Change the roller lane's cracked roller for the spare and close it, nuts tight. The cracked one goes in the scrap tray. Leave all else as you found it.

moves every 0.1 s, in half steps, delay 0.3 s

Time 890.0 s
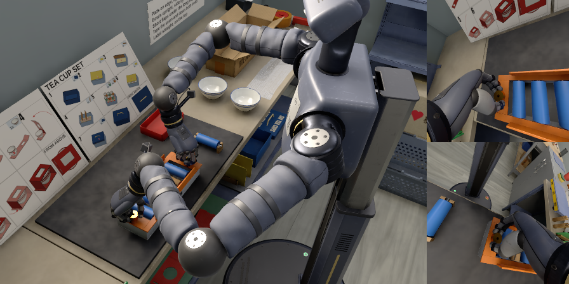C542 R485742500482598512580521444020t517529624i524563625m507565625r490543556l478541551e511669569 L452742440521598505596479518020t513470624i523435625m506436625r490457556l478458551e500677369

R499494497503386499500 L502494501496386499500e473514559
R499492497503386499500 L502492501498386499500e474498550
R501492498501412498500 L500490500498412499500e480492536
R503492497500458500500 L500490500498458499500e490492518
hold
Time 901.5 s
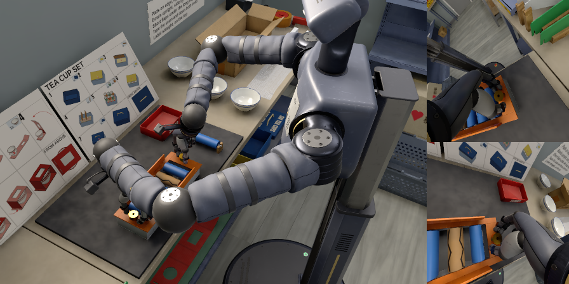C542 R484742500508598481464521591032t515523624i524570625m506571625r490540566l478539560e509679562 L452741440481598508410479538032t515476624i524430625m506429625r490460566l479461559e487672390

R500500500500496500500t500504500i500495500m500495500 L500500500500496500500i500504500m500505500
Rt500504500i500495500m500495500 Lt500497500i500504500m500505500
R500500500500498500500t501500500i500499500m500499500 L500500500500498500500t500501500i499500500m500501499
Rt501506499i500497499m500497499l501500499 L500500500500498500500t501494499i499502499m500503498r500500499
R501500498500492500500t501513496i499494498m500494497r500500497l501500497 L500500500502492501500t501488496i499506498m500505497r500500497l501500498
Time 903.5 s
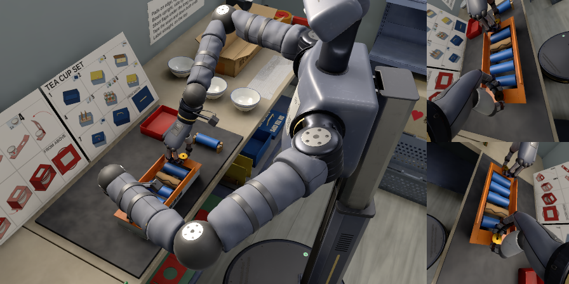C542 R485741499514598516438521425020t516528624i524563625m506564625r490541557l479541552e517658580 L451741440502598479511479403020t513471624i524435625m506438624r490459557l479459552e500672367

R500498500500414500500e496548492 L497500501500416500500
R502500501500408500500e493560487 L498500499498410499500e499510502
R502500501501404498500 L498500499498402499500
R502500501501396498500t497517495i498492497m500494498 L498500499498396499500
R502500501501392498500e471512451 L498500499498392499500
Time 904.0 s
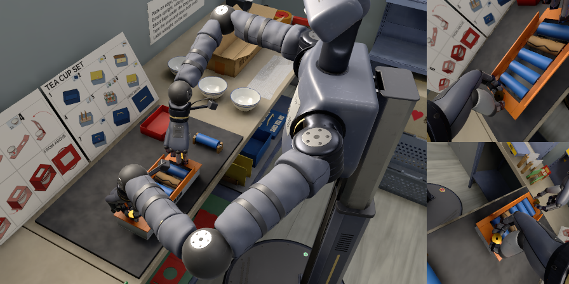C542 R485741499497598521511521403020t517528624i524563626m506564625r490543556l478541551e516665578 L451741440517598488577479439020t513471624i524435625m506437625r490457556l478458551e503672364

R501500503501390498500 L498500499498390499500
R499500502501390498500e471498445 L500500500497392501500
R499500502503390499500 L500500500496392499500
R499498502502390501500 L500498500498390499500t506484496e470518556
R499498502502390501500 L500498500498390499500
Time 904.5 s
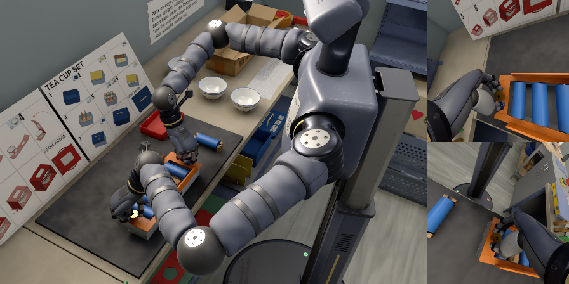C542 R485741499482598511583521448020t516529624i524564625m506564625r490543556l478541551e510669568 L451741440521598506595478523020t513471624i524435625m506437625r490457556l478458551e499677369

R499496502502390501500e484480464 L502496501499390497500
R497494501503390499500t500514496m500491497 L502494501499390497500e477502545
R498494499503412499500 L500494500496412499500t504486495i499510497e479482535
R500496500503456499500 L500494500496456499500
hold
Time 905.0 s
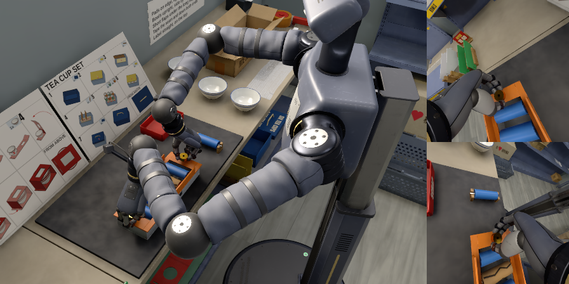C542 R485741500481598489587522545020t514530624i524564625m506566626r490543556l478541551e505666557 L452741440506598521528478593020t515470624i524434625m505437625r490457556l478458551e493683383

R501498498502498501500t501512497i498493498m500492497
Rt501509497i498494498m500493497 L498498499500500500500
Lt502487496i498510497
R500498500501504498500t501512497i498492498m500492497
R501492498501512496500t501514496m500491497 L498494499498502499500e495488503
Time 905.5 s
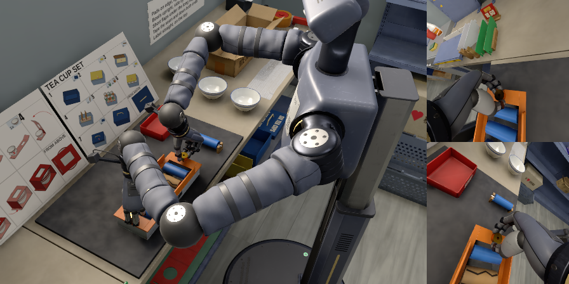C542 R485740499487598484561521576020t513530624i524564625m506566626r490543556l478541551e504663554 L452740440498598521489479597020t516470623i524434625m506437625r490457556l478458551e490681387

R501484498504524495500t501513497m500492497 L498488499496506501500e492480506
R501480503506542494500t501510498i499494499m500494498 L499482502492510500500e491476508
R505478506506560494500i499494498 L500480500490516499500e489470509
R508482509504580495500t502513497m500493498 L497480495492524500500t501487496m501505499e492464500
R508488513501592496500t502515496i499493497m500492497 L493484489494534500500e497462491
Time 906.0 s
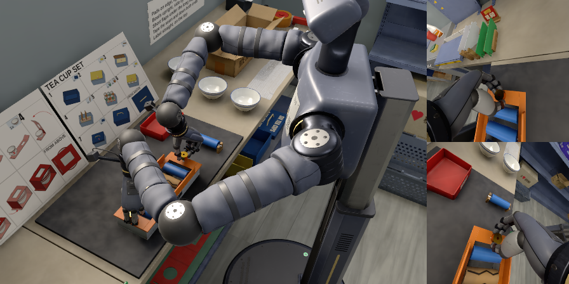C542 R485738499488599488572517567020t514529624i524563625m506565625r490543556l478541551e504662553 L451739440498598518492482598020t516470623i524434625m506437625r490457556l478458551e489678388

R510494516501600498500t502516495i498492497 L489488482496542501500
R510496516500604500500m500491496e531508568 L488492479498550499500
R512498516498606499500e537500575 L486496477500556500500
R512498516498606499500e546498579 L486500472500558500500
R511498518500604500500e551498577 L486504472500558500500
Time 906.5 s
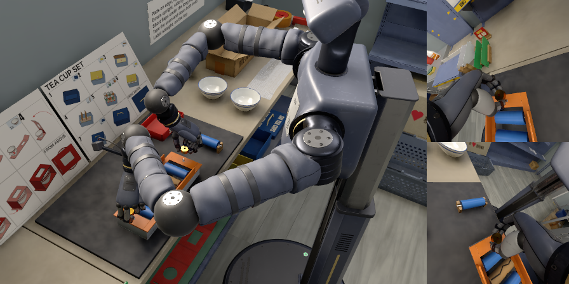C542 R486734502487599500599513501020t514529624i524563625m506565626r490543556l478541551e507665562 L450735437502599512518488598020t516470623i524434625m507436625r490457556l478458551e488670386

R509502519500604500500e556494574 L484508472500558500500
R510508520500606500500e560490569 L482512469500558500500e532502451
R510508520500602500500e557484560 L484516472500554500500
R511508518497594501500e553482550 L488522477501548503500
R509510518497588501500e542480538 L491526482501542503500
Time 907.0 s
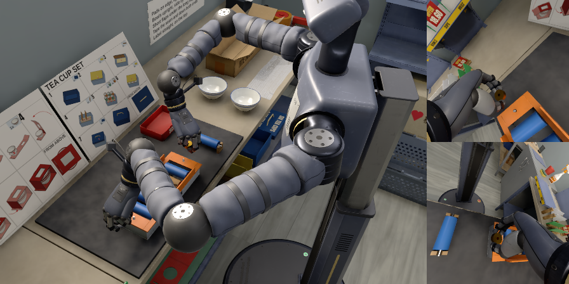C542 R489735508494599512544513411020t514529624i523563625m506565625r490543556l478541551e523663587 L445736429509599508570488570020t515470623i524434625m507436626r490457556l478458551e496667371

R507512517498584499500e535492530 L493528487500534500500t500487496
R508514515501580498500e538528527 L494530492500528500500e506506494
R508520513501580498500e541570523 L497534495500524500500e509508492
R505530512500588500500e540598513 L499534497500520500500
R502540513499592502500e528592498 L500536500500518500500
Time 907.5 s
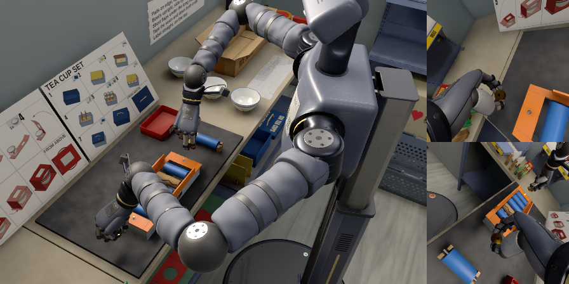C542 R492737513504599511468512406020t514529624i523563625m506565625r490543556l478541551e533660596 L442742424512599504592488538020t515469623i524434625m507436626r490457556l478458551e501668365

R500546508501584503500 L502532501502512501500
R499550504502568501500 L500526500502508501500t502487497m499507497
R498544499500546500500 L499518497
R498532499500528500500 L500512500
R502520501 L501506503
